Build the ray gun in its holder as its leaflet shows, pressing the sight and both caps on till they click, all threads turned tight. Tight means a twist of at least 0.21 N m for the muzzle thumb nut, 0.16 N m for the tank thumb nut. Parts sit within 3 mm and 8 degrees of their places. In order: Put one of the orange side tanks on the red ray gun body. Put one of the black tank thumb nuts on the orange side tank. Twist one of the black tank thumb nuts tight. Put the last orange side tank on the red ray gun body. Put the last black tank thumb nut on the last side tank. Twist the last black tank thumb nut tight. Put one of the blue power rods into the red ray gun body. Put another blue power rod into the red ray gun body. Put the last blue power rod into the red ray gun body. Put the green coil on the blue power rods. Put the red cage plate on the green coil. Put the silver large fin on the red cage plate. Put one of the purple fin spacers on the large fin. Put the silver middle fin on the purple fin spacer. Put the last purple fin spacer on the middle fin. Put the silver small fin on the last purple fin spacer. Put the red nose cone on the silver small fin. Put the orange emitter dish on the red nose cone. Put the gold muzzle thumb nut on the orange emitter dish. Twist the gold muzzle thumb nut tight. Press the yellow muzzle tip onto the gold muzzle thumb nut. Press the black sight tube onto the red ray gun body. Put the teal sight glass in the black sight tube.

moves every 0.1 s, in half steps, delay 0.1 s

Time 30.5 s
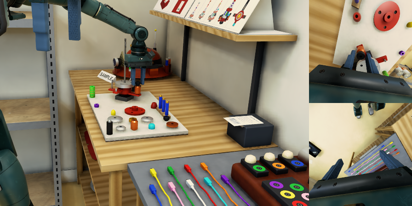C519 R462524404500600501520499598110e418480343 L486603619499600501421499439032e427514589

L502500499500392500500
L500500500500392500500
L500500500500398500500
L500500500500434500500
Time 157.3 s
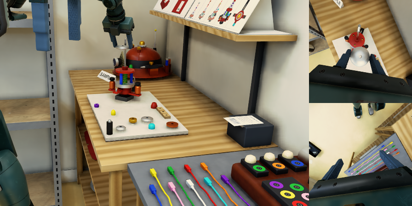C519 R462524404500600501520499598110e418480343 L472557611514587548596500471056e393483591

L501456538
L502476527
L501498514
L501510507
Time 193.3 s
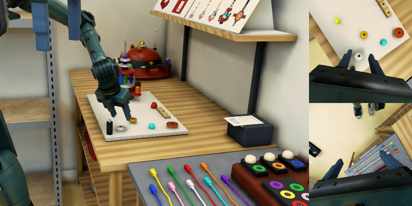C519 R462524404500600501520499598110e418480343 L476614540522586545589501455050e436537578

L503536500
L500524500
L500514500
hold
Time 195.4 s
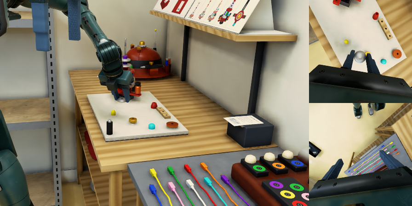C519 R462524404500600501520499598110e418480343 L476597563518587547593501464035e424515590

L495426585500490500500
L495426585500488500500
L494424588500488500500
L494424588500490500500
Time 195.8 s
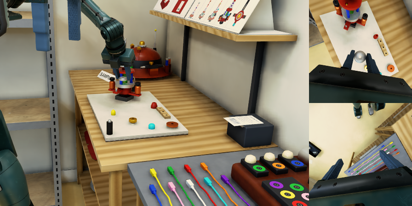C519 R462524404500600501520499598110e418480343 L475581582514587548596501471035e413498593

L494426588501490502500e448450499
L496426586503488500500e449462498
L496428586502488499500
L494426588500490500500
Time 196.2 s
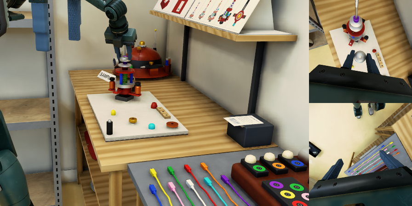C519 R462524404500600501520499598110e418480343 L474566600510586549598501479035e402489593

L495426585500490500500
L495432576500490500500
L496442568500490500500
L498458554
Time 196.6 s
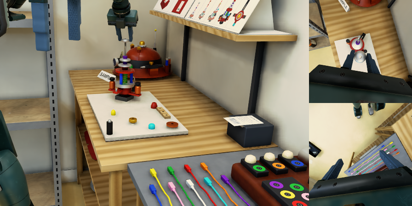C519 R462524404500600501520499598110e418480343 L473552616506587549599501486035e397484592

L499476537502496499500
L498498520
L499512508501498502500
L500512503
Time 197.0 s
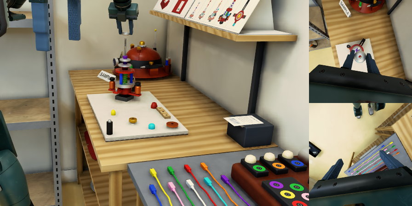C519 R462524404500600501520499598110e418480343 L473550621505586550599501488035e397484592

hold
hold
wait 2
L499502511
L496504524
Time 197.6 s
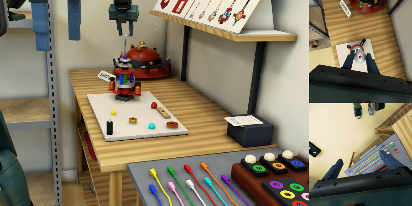C519 R462524404500600501520499598110e418480343 L473550622505586550599501488035e397484592

L496504529
L496504527
L497508518
L498510510
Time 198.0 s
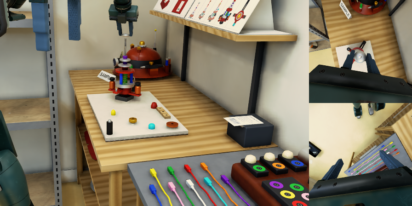C519 R462524404500600501520499598110e418480343 L473551627505586550599501488035e397484592

L501512504
L501512502
L500514500
L500512500
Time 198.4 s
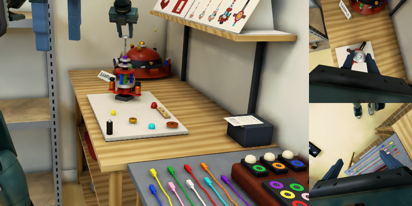C519 R462524404500600501520499598110e418480343 L473554628505586550599501488035e398485592

L500508500
hold
hold
hold
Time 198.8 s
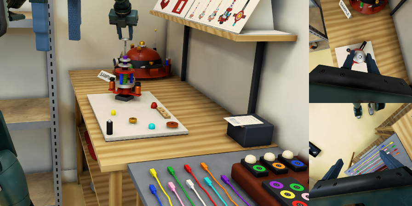C519 R462524404500600501520499598110e418480343 L472555628505586550599501488035e398485592

L500546500
L500588500
L500590500
L500558500
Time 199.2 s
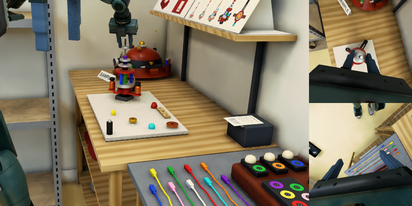C519 R462524404500600501520499598110e418480343 L472569628505586550599501488035e402488593

L499526498
L499508498499500498510
hold
hold
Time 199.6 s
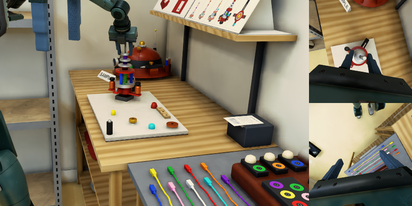C519 R462524404500600501520499598110e418480343 L472572628505587550599501488045e403489593

hold
hold
L499488493
L499476486e489494499
L498464478e483492498
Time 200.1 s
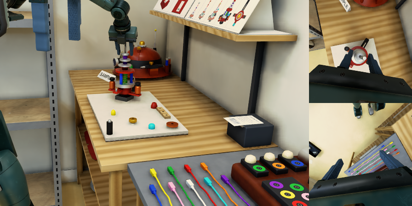C519 R462524404500600501520499598110e418480343 L472571627505587550599501488045e402488593

L498460473501500502497e483492498
L503480466500498500500
L511508463
L517540452500496500500
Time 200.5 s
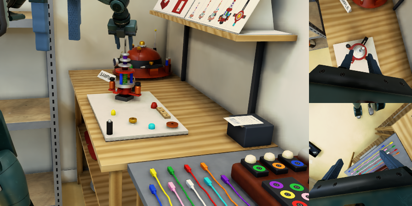C519 R462524404500600501520499598110e418480343 L473565621505587550599500489042e401488593

L525562443501494502500
L530574436500492500500
L536578437500492500500
L545580448500492500500
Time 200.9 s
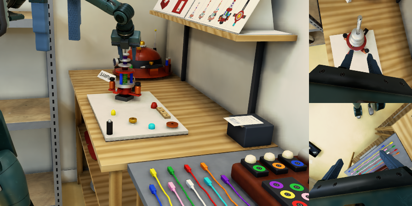C519 R462524404500600501520499598110e418480343 L478578609503586550600501493042e412498593

L552582460500492500500
L562580478500492500500
L568578491500492500500
L572576500500492500500
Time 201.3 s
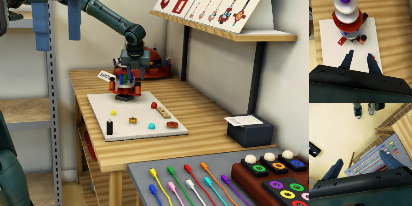C519 R462524404500600501520499598110e418480343 L489595601499586551600501499042e426515589

L572572506499492498500
L563562508499494498500
L548550507502496499500
L528534506
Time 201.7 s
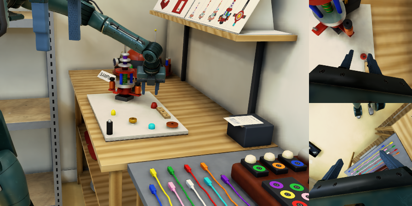C519 R462524404500600501520499598110e418480343 L502610602496587550600501505042e439529580

L513524503
L503512503
hold
hold
